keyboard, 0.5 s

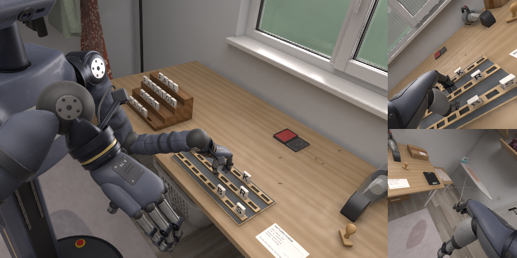R -52 421 328, 0 100 0, 93 0 -36, 96, tips 15 -12 123, 21 106 124, 4 106 125, -13 107 122, -28 104 102. L 161 781 843, 6 100 4, -80 7 -59, 25, tips 15 -27 125, 23 -67 126, 6 -67 126, -10 -41 66, -22 -39 60. Base. Camera 1646, 4 58 82, 100 -8 0

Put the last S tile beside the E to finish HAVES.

L> d54 f2 s94
